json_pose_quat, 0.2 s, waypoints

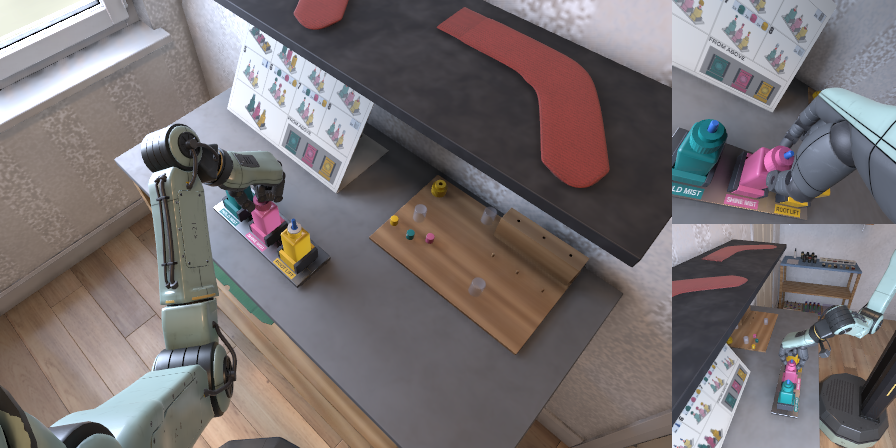R 415 465 133, 0 -1 -100, 100 -5 0, 19, tips 19 30 149, 20 82 150, 8 53 76, -13 51 68. Base. Camera 237 -91 888, 30 46 -83, 83 -56 -1
{"arm": {"position": [0.415, 0.465, 0.133], "rotation": [0.002, 0.725, 0.689, -0.004], "gripper": 0.019, "thumb": [0.019, 0.030, 0.149], "index": [0.020, 0.082, 0.150], "middle": [0.008, 0.053, 0.076], "ring": [-0.013, 0.051, 0.068]}, "base": [0.000, 0.000, 0.000]}

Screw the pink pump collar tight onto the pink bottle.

{"arm": {"position": [0.416, 0.464, 0.133], "rotation": [-0.002, 0.593, 0.805, -0.002], "gripper": 0.023, "thumb": [0.019, 0.027, 0.149], "index": [0.020, 0.085, 0.150]}}
